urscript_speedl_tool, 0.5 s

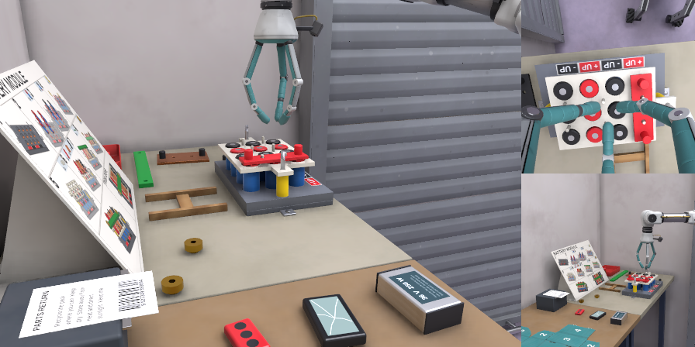R 29 172 874, 0 100 -3, -30 -3 -95, 24, tips 0 -18 199, 16 10 199, -16 9 199. Base. Camera 320, 0 31 95, 100 1 0

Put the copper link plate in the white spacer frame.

speedl(in_tool([-0.150, -0.060, 0.014, -0.12, 0.00, 1.96]), a=5)
rq_move(221)
set_thumb([0.000, 0.000, 0.000])
set_index([0.000, 0.000, 0.000])
set_middle([0.000, 0.000, 0.000])
set_base([0.000, 0.000, 0.000])
